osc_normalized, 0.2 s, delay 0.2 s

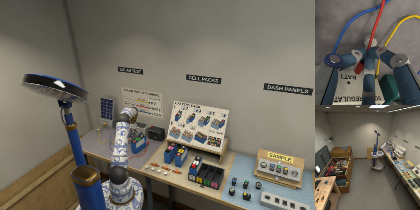R 584 293 55, 1 24 -97, 8 97 24, 0, tips 0 -9 147, 9 5 148, -2 5 146. Base. Camera -686 -726 1114, 78 45 -44, 48 -88 -6

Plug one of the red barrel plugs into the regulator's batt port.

[0.053, -0.008, -0.006, 0.023, -0.009, 0.009, 1.00, 0.000, 0.000, 0.000, 0.000, 0.000, 0.000, 0.000, 0.000, 0.000, 0.000, 0.000, 0.000]
